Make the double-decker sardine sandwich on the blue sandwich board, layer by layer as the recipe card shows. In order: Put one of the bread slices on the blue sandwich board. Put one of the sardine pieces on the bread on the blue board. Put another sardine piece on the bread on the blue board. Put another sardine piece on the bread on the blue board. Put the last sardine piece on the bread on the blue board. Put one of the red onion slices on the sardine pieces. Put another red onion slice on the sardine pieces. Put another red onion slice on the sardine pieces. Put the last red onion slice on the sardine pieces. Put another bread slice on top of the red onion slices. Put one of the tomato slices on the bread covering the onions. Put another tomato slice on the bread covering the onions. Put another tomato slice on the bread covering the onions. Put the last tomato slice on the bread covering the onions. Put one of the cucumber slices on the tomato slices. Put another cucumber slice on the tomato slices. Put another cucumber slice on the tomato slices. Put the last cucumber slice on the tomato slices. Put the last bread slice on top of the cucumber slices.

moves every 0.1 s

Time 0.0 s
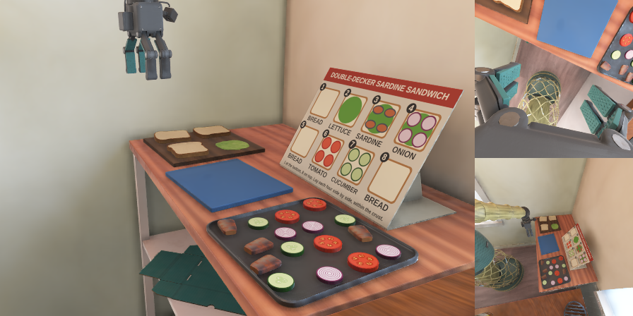C518 R453530480501600500554499416112e436403383

hold
B505500506
B517500521
R501501503 B530501538
B538502549
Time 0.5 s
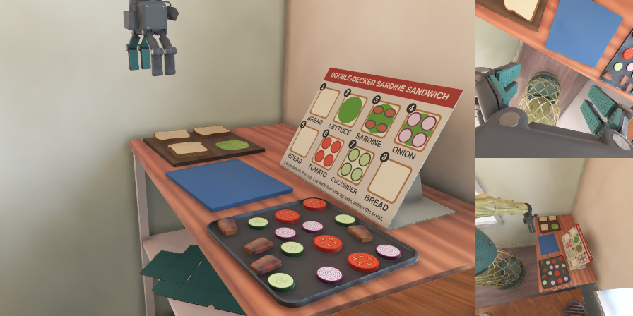C518 R453530495501600500560500420112e442403394

B538502548
B531501538
B518500521
hold
R499498496
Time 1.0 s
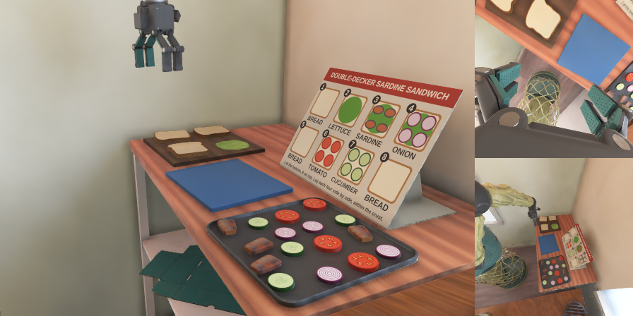C518 R452530513501600499568499426112e453403415

hold
hold
hold
hold
hold
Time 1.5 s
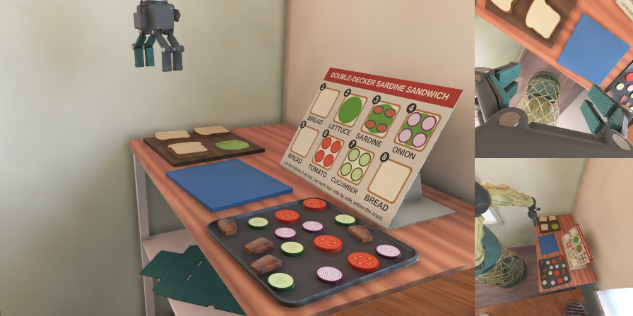C518 R452530513501600500568499426112e453403415

hold
hold
R499503505500501500500
R499507511500503500500
R499512519500505500500
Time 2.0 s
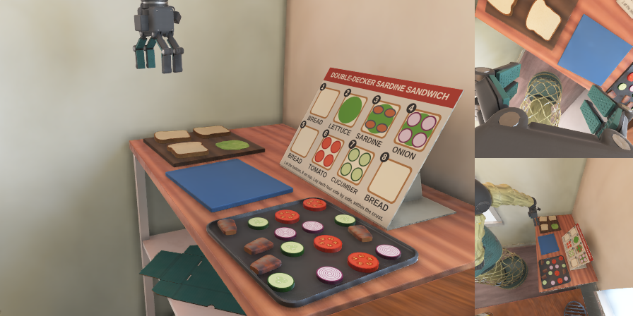C518 R452531515501600500566499425112e452404418

R498516526500506500500
R498521535500506500500
R497524541500506500500
R497525544500505500500e499523545
R497525545501505500500
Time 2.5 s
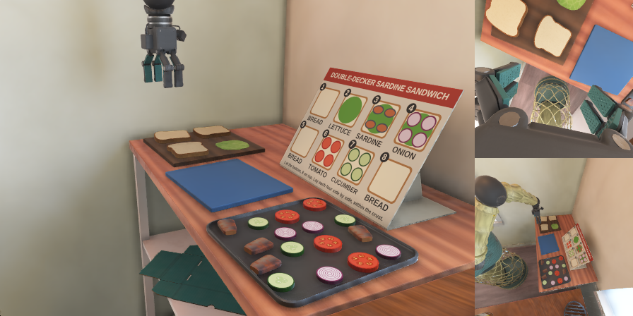C518 R451544537500600499557499418112e450412440

R498525545501506500500
R497525545501506500500
R497525545501506500500
R498526544501506500500e495531539
R498526544501506500500e496533538
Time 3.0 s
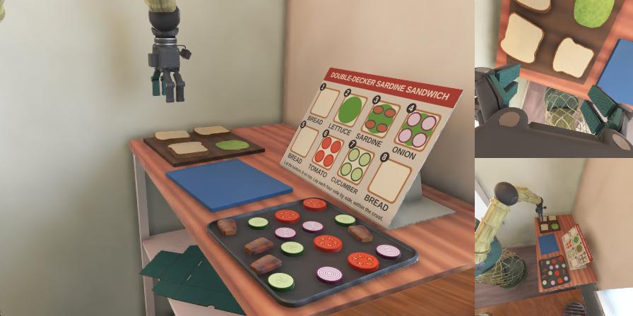C518 R450558562500600499547499412112e447428463

R498527543501506499500e494534537
R498529542501506499500e492536536
R498531541501505500500
R498531537501505500500e500541529
R499531531501506499500e507541523
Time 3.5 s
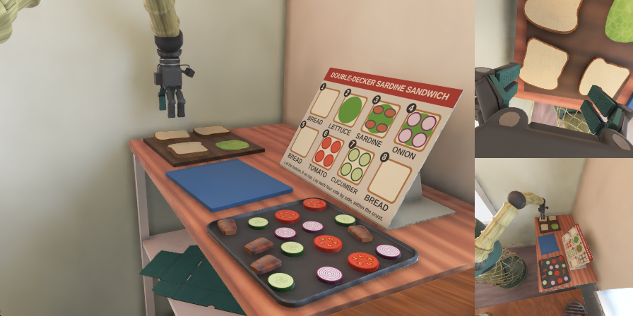C518 R448575584500600499537499407112e445449482

R500527522501506499500e510535516
R500520515501506500500e509526509
R500512508501505500500e506516505
R500506502
R500501500501501500500
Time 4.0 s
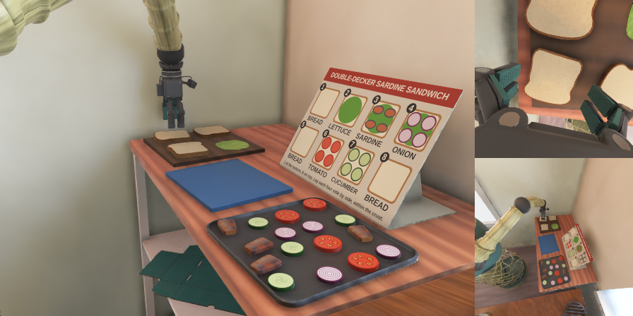C518 R448583590500600499529499404112e448462487

hold
hold
hold
R501506501
R502513502
R501516502
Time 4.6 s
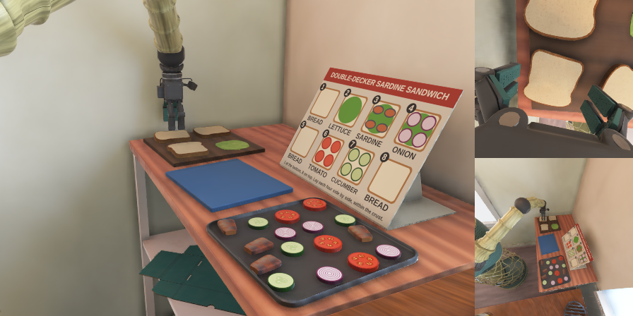C518 R448585590500600500529500404112e449464488

R501515501
R500513500e503510503
R500510500e507510501
R500507500e507508500
Re506505499
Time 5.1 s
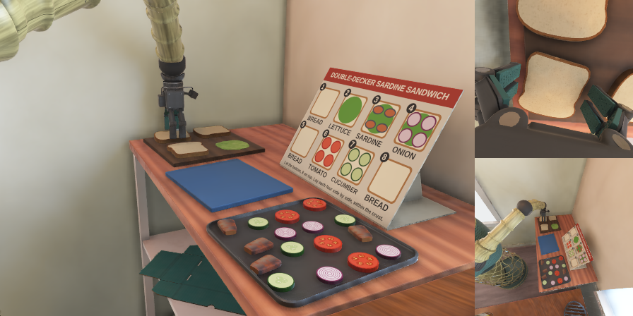C518 R449592590500600500529500404112e451469489

hold
hold
hold
R500500500500500500464
hold
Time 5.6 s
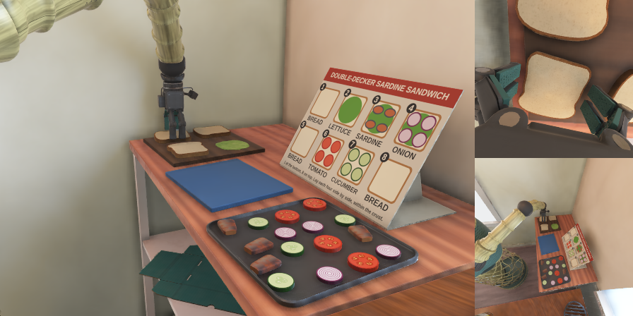C518 R449592590500600500529500404110e452469489

R500500499
hold
R500501500
hold
R500501500
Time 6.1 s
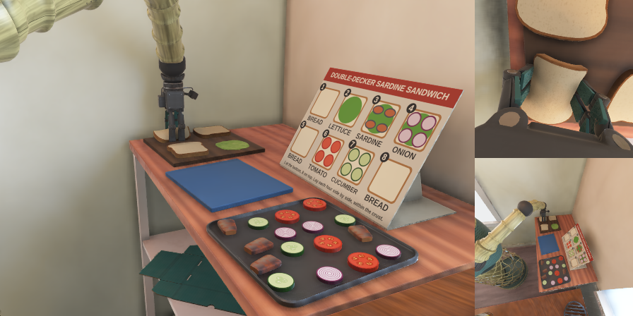C518 R449592590500600500529500404076e452469489

R500502500
R500503500
hold
hold
R500499500
R500495500499500500500
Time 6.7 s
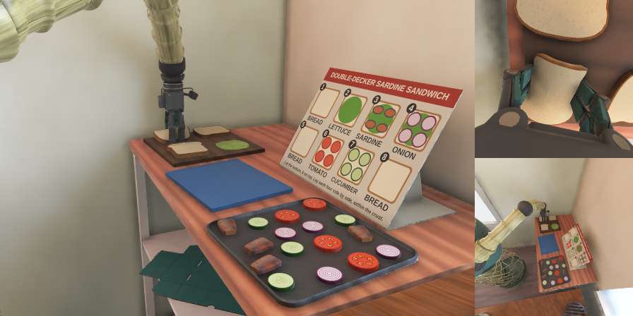C518 R449592590500600500529500404076e452470489

R500489499
R501484497500498499500e502489494
R507484486500497499500e510483486
R514489472500497500500
R520493462500497501500
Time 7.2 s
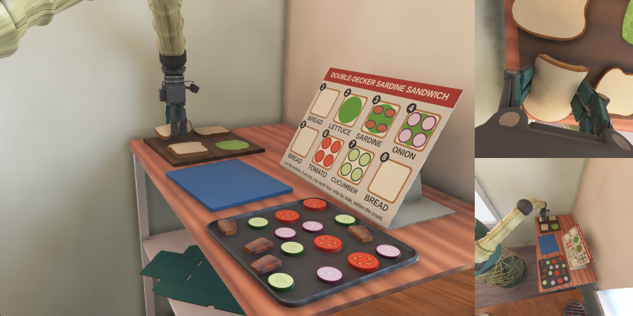C518 R451586586501600499532499405076e455462484

R522495457500497501500
R523496455500497500500e523476470
R523497454500497500500e523479469
R524498454499497500500e522482469
R524499454499497500500e520483469
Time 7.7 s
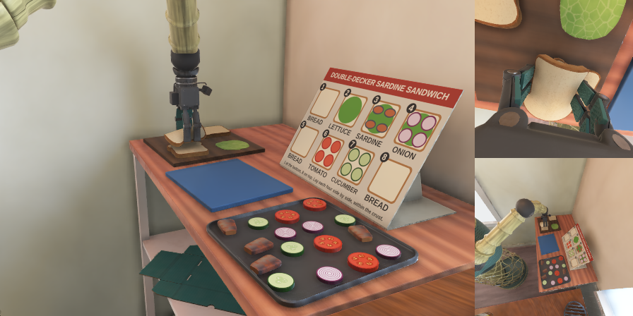C518 R465584559500600500538500408076e467449467

R524499455499497500500e519484469
R523499455499497500500e519486469
R523500454499497500500e519487468
R523501454500497500500e518488468
R523501455500497500500e517490467
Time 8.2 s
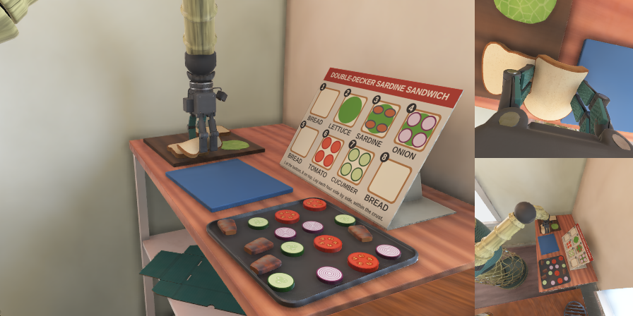C518 R478584534500600500544500410076e478441449

R524501455499497500500e516491467
R524502454499497500500e516492467
R523502455499497500500e515493466
R522502457499497500500e514495468
R519503461499497500500e512497471
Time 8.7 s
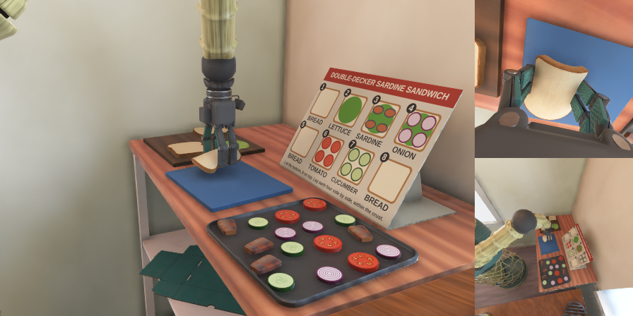C518 R490585509500600499549499413076e486437430

R516503470500497500500e510498477
R511503478e507500483
R506502487499498499500e504500491
R503501494e502500497
Re501500499
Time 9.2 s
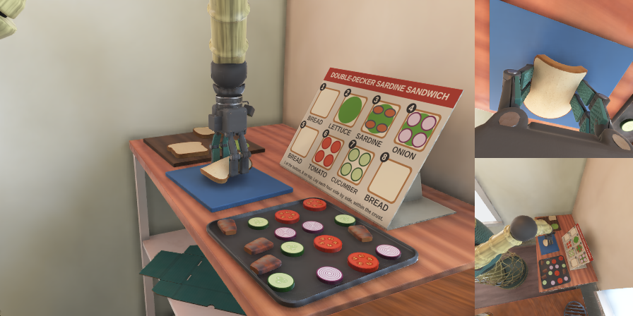C518 R496587498501600499553499415076e490437422

hold
hold
hold
hold
hold
R500506500
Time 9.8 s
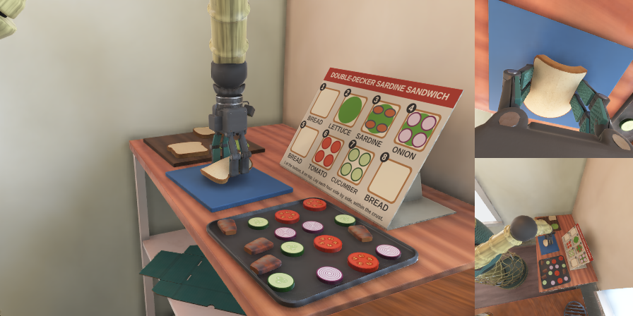C518 R496587498501600499552499415076e490437422

R500512500
R499513500
R499510500
R499506500
R500503500500499500536
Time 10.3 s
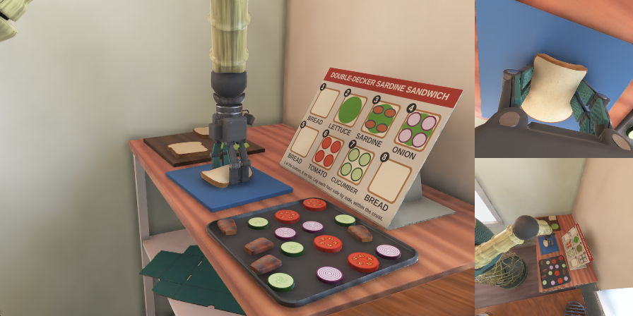C518 R496592498501600499553499415076e491439425

hold
hold
hold
R499498500
R499493500
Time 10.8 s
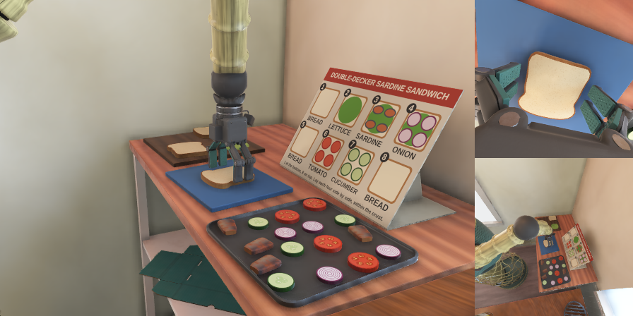C518 R496592498501600499553499415112e491440425

R500488502
R500484511
R500484523
R500488538
R500493551e499515526
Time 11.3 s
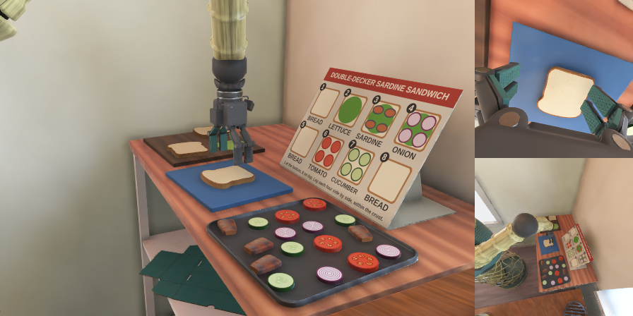C518 R496585511501600499553498415112e489439428

R501497555
R501499555
R501500555501500500500
R500501556
R501503555e494527534
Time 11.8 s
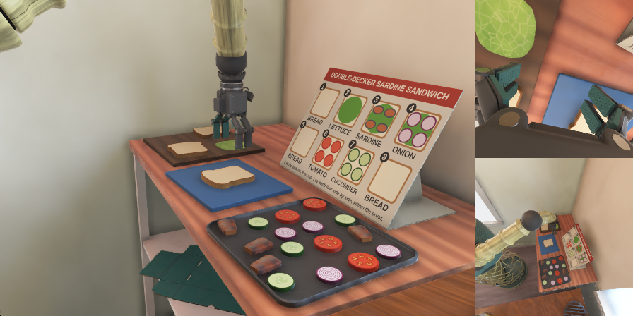C518 R497584542500600498553498415112e486450447

R501505554e494530534
R501506552
R501507548
R500507537
R501506526
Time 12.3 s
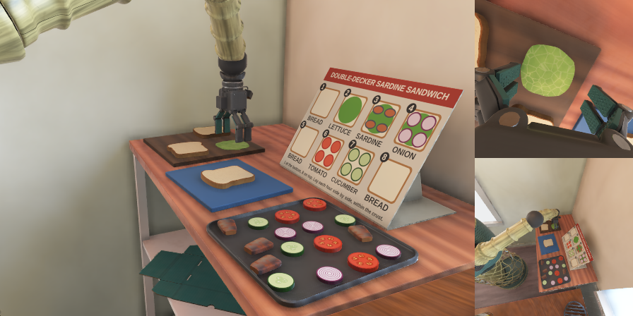C518 R497588566500600498553498415112e481466465

R501504515
R501502507
R500501502
hold
hold
hold
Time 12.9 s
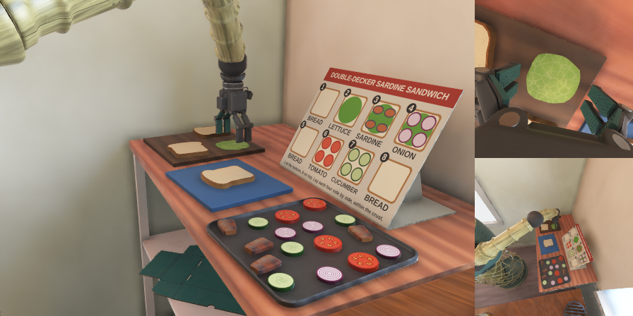C518 R497589569501600499553499415112e480469468

R500507501
R500513501
R500514501
R500510500e503508500
R499506499
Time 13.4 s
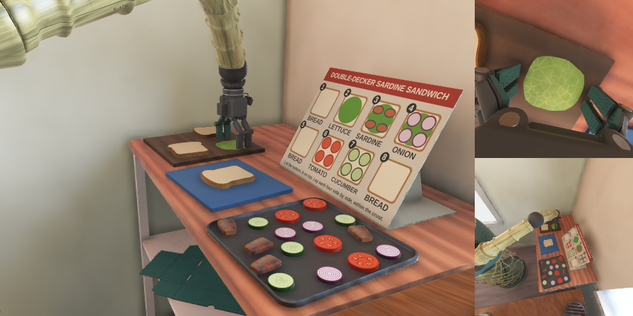C518 R497594570501600499553499415112e480473469

R499503499
hold
R499500500500500500475
hold
hold
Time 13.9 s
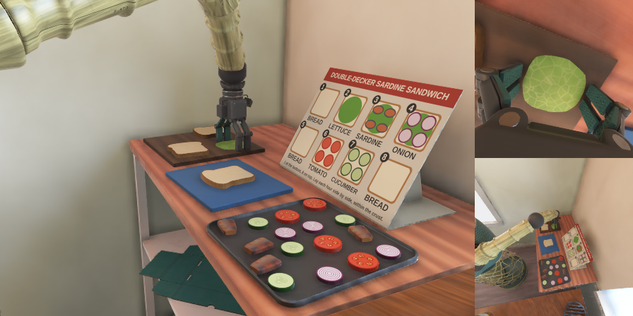C518 R497594570501600500553499415102e481473469

hold
R500507500
hold
R500506500
R500504500
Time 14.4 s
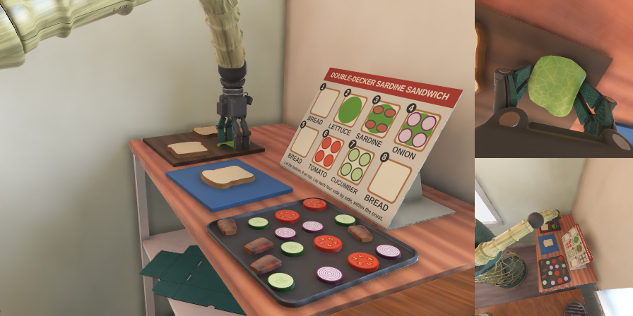C518 R497593570501600500553499415088e481473469

R500501500500500500490
R500500500500500500490
R500502500499500500490
R499503500499500500490
R500504499500500500490
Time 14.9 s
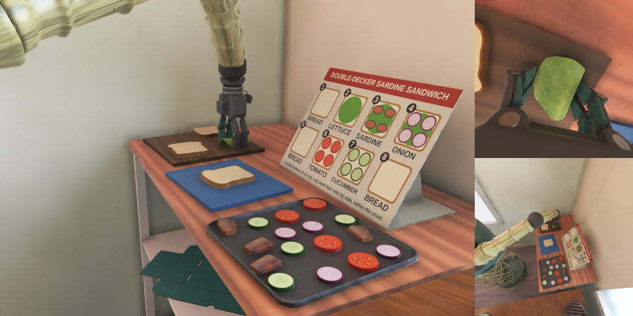C518 R497592570501600500553499415070e480472469

R500505498499500500490
R500506500499500500490
R500506500500500500490
hold
hold
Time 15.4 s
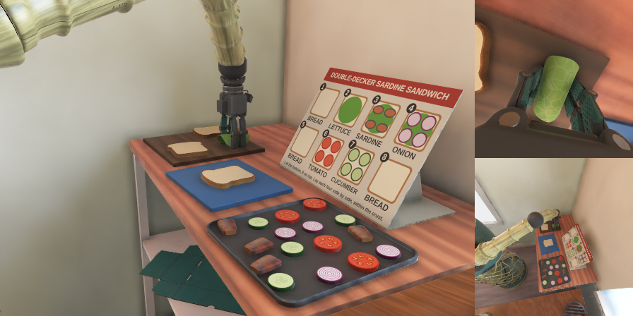C518 R497591570501600500553499415051e481472468

hold
R500503500
R500499500499500500490
R500499500500500500490
R499499500500500500490
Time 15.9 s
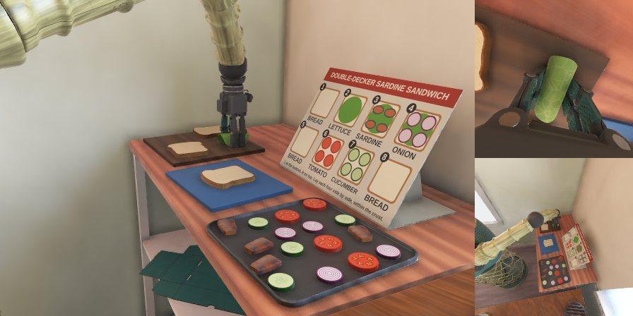C518 R497591570501600499553499415037e480471468

R499499500500500500490
R500500500500500500490
hold
hold
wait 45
R500497500
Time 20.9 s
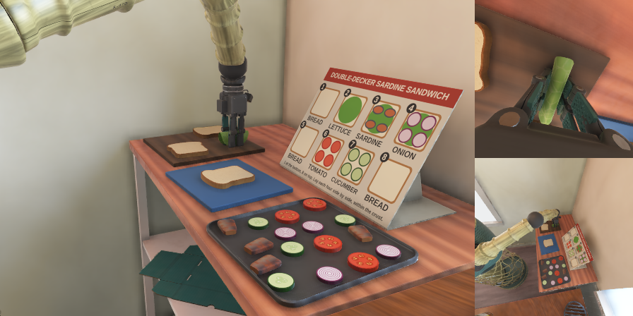C518 R497591570500600499553499415021e480471468

R500493500
R499487500
R499483497
R499483484
R499487468e510475475
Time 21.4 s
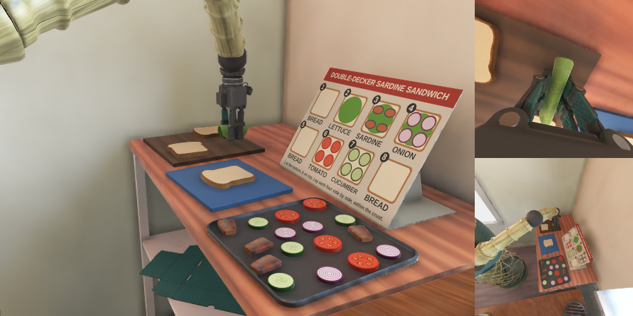C518 R497585568501600499553499415021e480465465

R499490456e513471467
R498493449e511470464
R497496446e509471464
R497497446e508473464
R498498445e508476465
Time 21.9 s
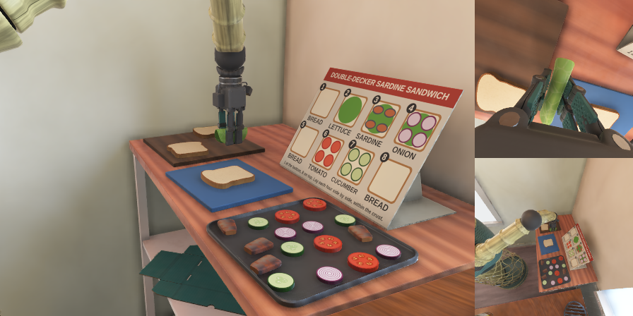C518 R496581540501600500553500415021e486449446

R498500445e507478465
R498501446e505480466
R498502447e504482467
R498503449e503485469
R498503453e503487472
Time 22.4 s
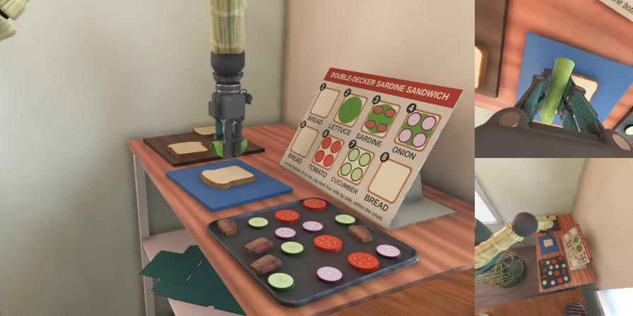C518 R495582510501600500553500415021e488437427

R498503463e502491479
R499503474e501494486
R499503485e501498493
R499501494e500499498
R500501498
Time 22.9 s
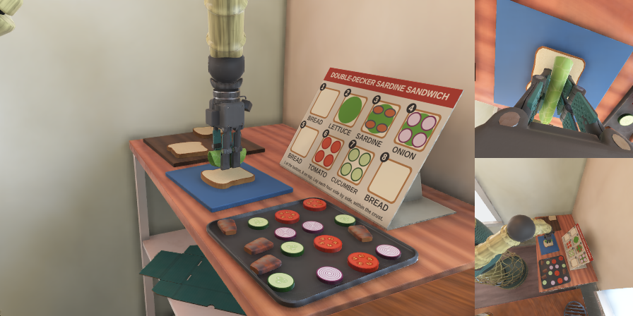C518 R494583497500600500553500415021e489434419

hold
R500500500
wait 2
R500502499
R500504499
R500504499
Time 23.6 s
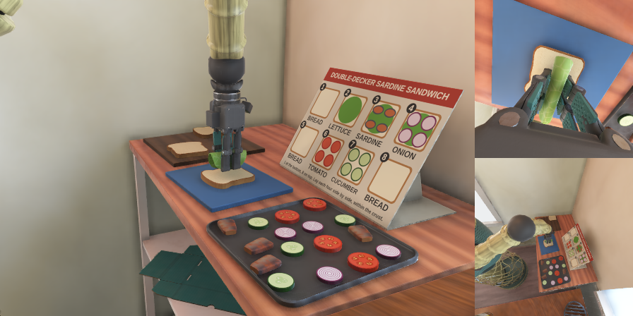C518 R494584497500600499553499415021e489434420

R500502500
R500501500
R500501500500501500540
R500501500500501500540
R500500500500500500540
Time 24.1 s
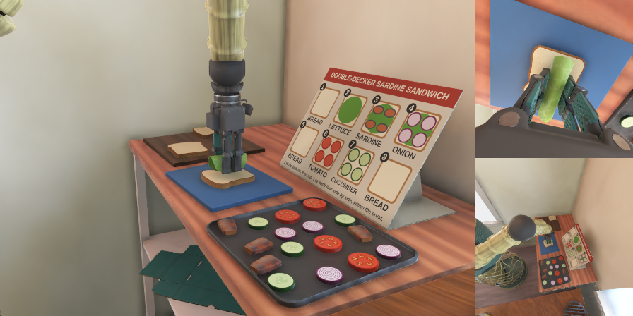C518 R495585497500600499552499415035e489435420

R499500500500500500540
R499500500500500500540
R500500500500500500537
hold
hold
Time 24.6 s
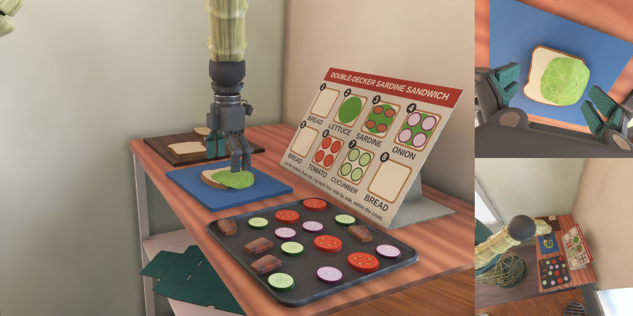C518 R495585497500600499552499415112e489435420

hold
hold
hold
R507504495502499501500
R513509490504499502500e517512478
R512512490506500503500e520515476
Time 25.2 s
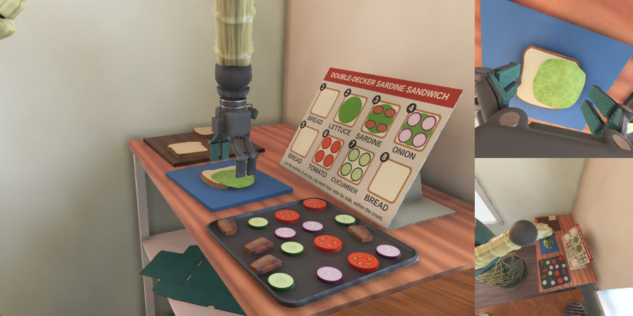C518 R497587495499600502553503415112e493438416

R508512494506500503500
R503511498503500502500
R499509501
R499506501
R499503500
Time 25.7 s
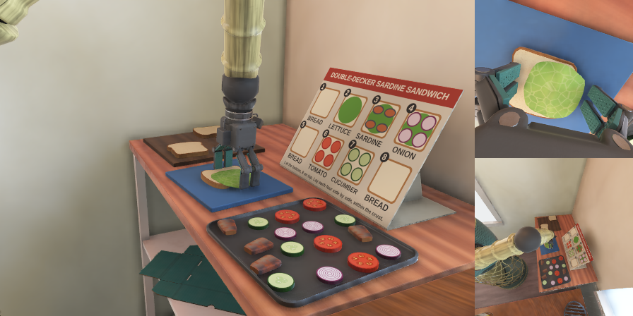C518 R499593493495600507553509416112e498442413

R497501503
R494500507
R493500508
R493500508
R494500508
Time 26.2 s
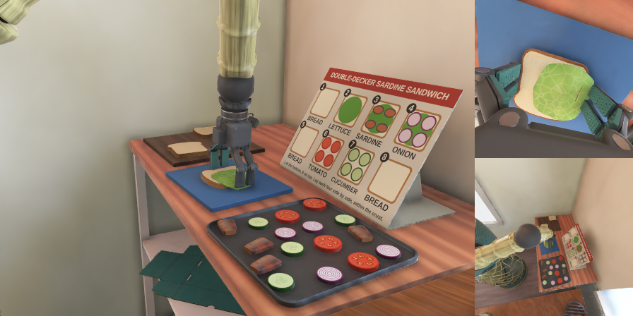C518 R496593497495600507553509415112e496442416

R494499507
R495499505
R498499503
R500497500496500497500
R501495498492500495500e484490520
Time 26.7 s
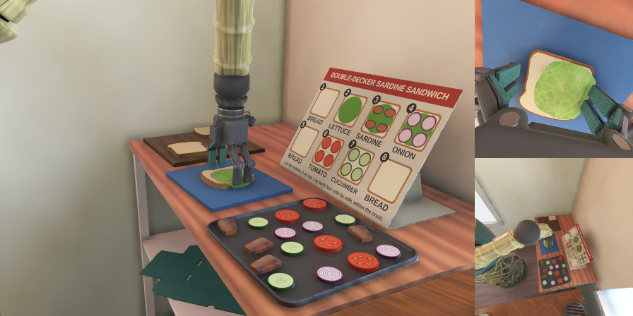C518 R495592498498600503553504415112e494441421

R499495500493500496500
R499498500
hold
hold
R504498497504500502500
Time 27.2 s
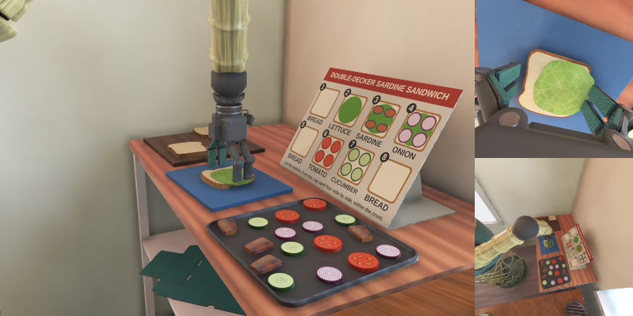C518 R496592498500600499553499415112e490439425

R508496493507500504500
R511497489508500505500
R510500490508500505500
R505505496505500503500
R499508502
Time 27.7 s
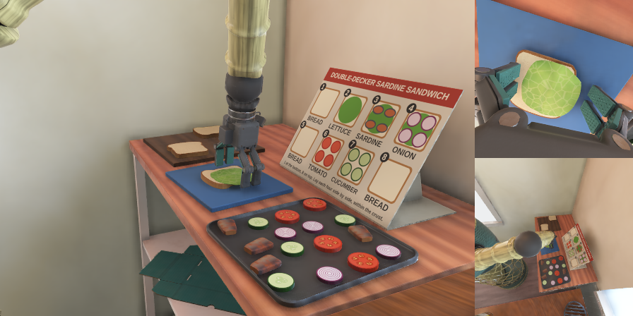C518 R500592494493599512553514416112e499444409

R496507505
R495503505
R495500505
R494500506e501503504
R494500507e501503504
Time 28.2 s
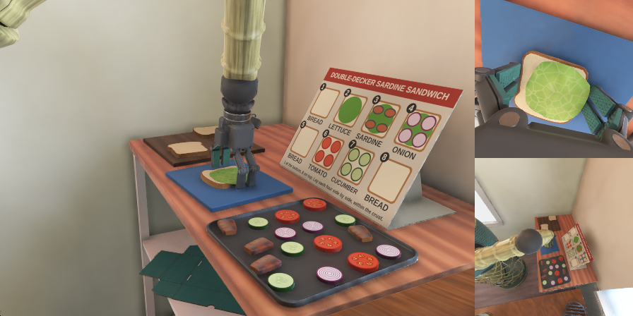C518 R497594497493599511553513416112e499445412

R494499507e498500506
R495499505e498499505
R497499503499500500500e497498506
R500496499493500496500e485489520
R501494497488500492500
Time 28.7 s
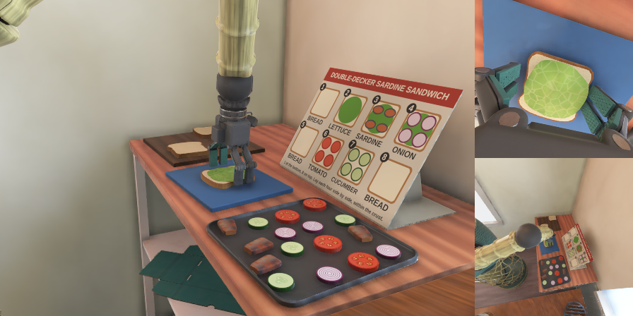C518 R496593498497600505553506415112e496443418

R500494499491499494500
hold
hold
hold
R499496501
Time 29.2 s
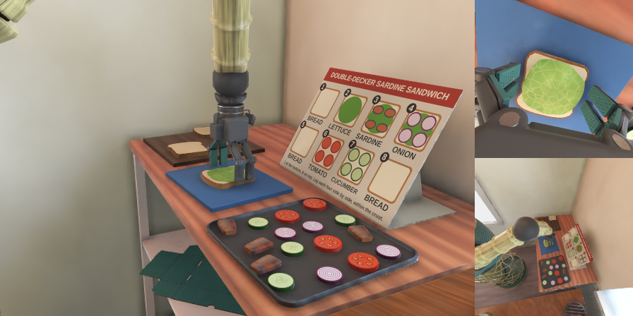C518 R496592498500600499554499416112e491439424

R498491501
R499487497500496500500
R501485492500491500500
R501487482500487500500
R500491473500484500460e508495468
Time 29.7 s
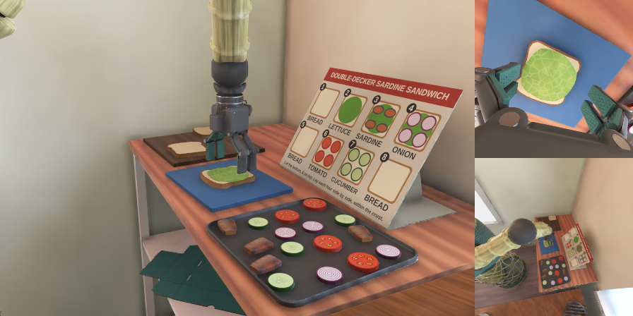C518 R496585492501600499566499425112e491436416

R500494468500482500460e509497465
R500497466500482500460e508499466
R500499467500483500460e507499466
R500499468499483500470e506500467
R500499467499483500500e506501467
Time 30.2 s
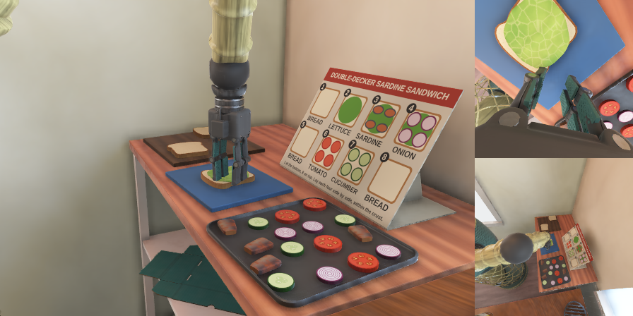C518 R496584474501600500587499451038e495435397

R501499467500482500500e505501465
R501500467500482500500e504502465
R500501467499483500500e504504465
R500502467499483499500e503504466
R500502467500482499500
